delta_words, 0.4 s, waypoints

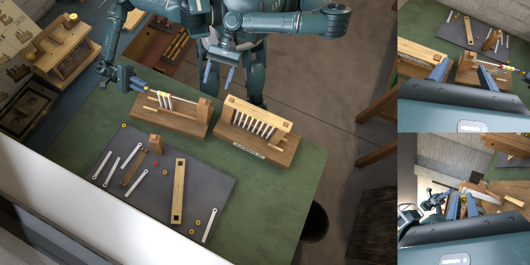R -200 893 562, 85 -14 -51, -15 86 -49, 15. L 73 806 527, -25 66 -71, -95 -2 32, 68. Base. Camera 1907, 1 92 38, 100 -1 0

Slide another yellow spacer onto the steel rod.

R right 2 up 2 near 4 tipaway 0 close 14 L right 0 tipaway 0 B500500500
